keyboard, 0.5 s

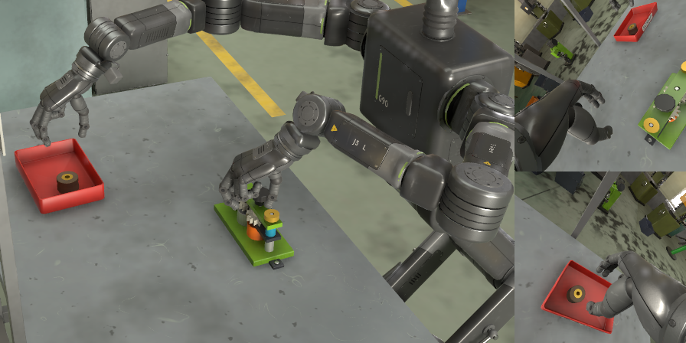R -347 967 1504, -1 100 0, -91 0 -42, 59, tips 15 10 124, 24 84 126, 6 83 125, -10 40 64, -22 39 58. L 42 928 1253, 0 100 0, 100 0 -1, 44, tips 15 -17 124, 23 -77 125, 7 -76 125, -10 -40 66, -21 -39 59. Base. Camera 1106, 3 57 82, 100 -6 0

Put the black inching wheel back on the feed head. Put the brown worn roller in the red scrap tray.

R> r10 s1 x1 ring 0 0 1 little 1 0 2
